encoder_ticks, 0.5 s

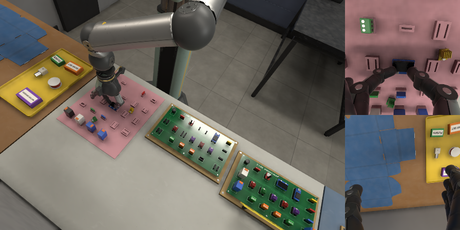R joints -33 137 23 90 -69 37 30, 536 -449 333, 0 0 -100, 0 100 0, 126, tips 0 -75 145, 23 74 147, 0 74 147, -23 74 147. L joints 87 19 -113 96 -69 -6 79, 485 88 34, 0 5 -100, -5 100 5, 16, tips 0 16 145, 23 -90 139, 0 -18 146, -23 -87 140. Torso joints 778. Base. Camera 795 484 728, -51 -21 -84, -56 82 13
1668,3604,2308,3073,1265,2473,2394,126,0,-75,145,23,74,147,0,74,147,-23,74,147,3040,2264,764,3139,1263,1982,2949,16,0,16,145,23,-90,139,0,-18,146,-23,-87,140,778,0,0,2048

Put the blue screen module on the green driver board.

1668,3603,2308,3073,1265,2473,2395,126,0,-75,145,23,74,147,0,74,147,-23,74,147,3068,2281,780,3174,1238,1998,2949,2,0,-4,136,23,-82,143,0,12,131,-23,-82,143,778,0,0,2048
